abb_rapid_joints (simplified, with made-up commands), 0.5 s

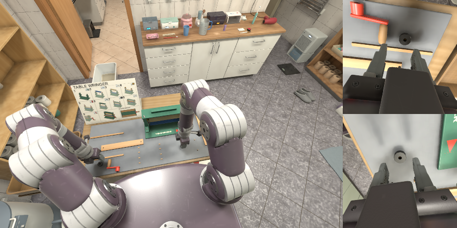R joints -8 43 52 86 -8 0 -73, 355 -147 941, 0 0 -100, 100 -1 0, 50. L joints 34 49 38 90 5 3 138, 334 371 952, 0 -1 -100, 6 100 -1, 50. Torso joints 945. Base. Camera 13 -10 1808, 55 -10 -83, -18 -98 0
T_ROB_R: MoveAbsJ [-7.8,43.2,51.6,85.6,-8.4,-0.3,-73.4], v10, fine, tool0;
T_ROB_R: g_MoveTo 49.8;
T_ROB_L: MoveAbsJ [33.7,48.9,38.4,89.8,4.7,3.2,138.4], v10, fine, tool0;
T_ROB_L: g_MoveTo 49.7;
Set_torso [944.7];
Set_base [0.0,0.0,0.0];

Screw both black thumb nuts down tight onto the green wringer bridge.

T_ROB_R: MoveAbsJ [-7.8,43.1,51.9,85.3,-8.3,-0.1,-73.4], v10, fine, tool0;
T_ROB_L: MoveAbsJ [36.5,51.0,38.0,88.3,-0.8,2.7,144.0], v40, fine, tool0;
